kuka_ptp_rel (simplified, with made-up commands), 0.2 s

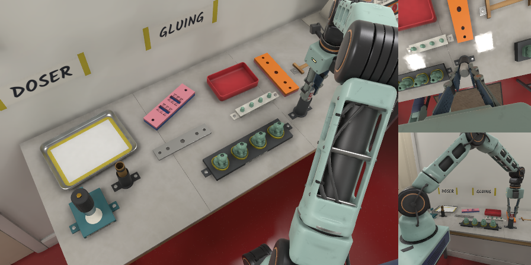R joints 48 42 0 81 1 57 -49, 419 -430 109, 1 1 -100, 1 -100 -1, 25. Torso joints 329. Base. Camera 37 204 906, 45 -29 -84, -52 -85 1

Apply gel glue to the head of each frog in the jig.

PTP_REL {A1 -0.04, A2 0.23, A3 0.00, A4 0.19, A5 0.00, A6 -0.41, A7 0.04}
GRIP(18.9)
